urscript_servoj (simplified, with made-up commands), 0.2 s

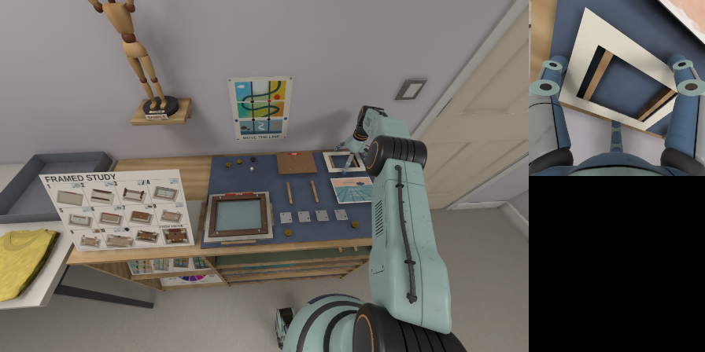R joints 20 73 37 2 66 -111, 648 -243 27, 0 1 -100, 1 100 1, 142, tips 0 -80 147, 72 41 146, -70 39 146. Torso joints 312. Base. Camera 44 205 737, 60 -4 -80, -7 -100 0
servoj([0.3538, 1.2658, 0.6488, 0.0387, 1.1530, -1.9318])
rq_move(0)
set_thumb([0.000, -0.080, 0.147])
set_index([0.072, 0.041, 0.146])
set_middle([-0.070, 0.039, 0.146])
set_torso([0.312])
set_base([0.000, 0.000, 0.0000])

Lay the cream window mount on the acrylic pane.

rq_move(20)
set_index([0.064, 0.037, 0.149])
set_middle([-0.059, 0.034, 0.150])
